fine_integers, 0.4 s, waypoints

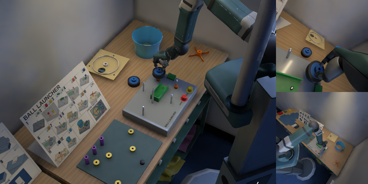R 524 209 979, -1 1 -100, 93 36 0, 11, tips 15 27 124, 15 63 124, 7 45 63. Base. Camera -683 785 2249, 63 -24 -74, -35 -94 0
52401,20941,97887,-17639,-25825,-88,1136,1525,2747,12375,1533,6286,12443,686,4480,6261,0,0,0

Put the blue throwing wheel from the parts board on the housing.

52484,21005,96948,-17624,-25827,-106,0,1652,4226,11984,1772,4898,11985,686,4483,6253,1,1,0
